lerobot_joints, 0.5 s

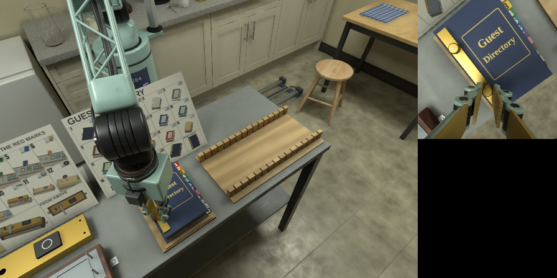R joints 16 54 71 0 54 -151, 953 -273 948, 0 0 -100, 71 70 0, 21. Torso joints 155. Base. Camera 1310 -313 1618, -56 36 -74, 57 82 -4
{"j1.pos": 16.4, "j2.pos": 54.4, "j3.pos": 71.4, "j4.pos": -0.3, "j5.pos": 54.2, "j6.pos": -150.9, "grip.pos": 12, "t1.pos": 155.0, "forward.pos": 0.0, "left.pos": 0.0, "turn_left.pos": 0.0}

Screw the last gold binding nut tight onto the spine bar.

{"j1.pos": 16.5, "j2.pos": 54.4, "j3.pos": 71.3, "j4.pos": 0.1, "j5.pos": 54.3, "j6.pos": -105.0, "grip.pos": 0, "t1.pos": 155.0, "forward.pos": 0.0, "left.pos": 0.1, "turn_left.pos": 0.0}
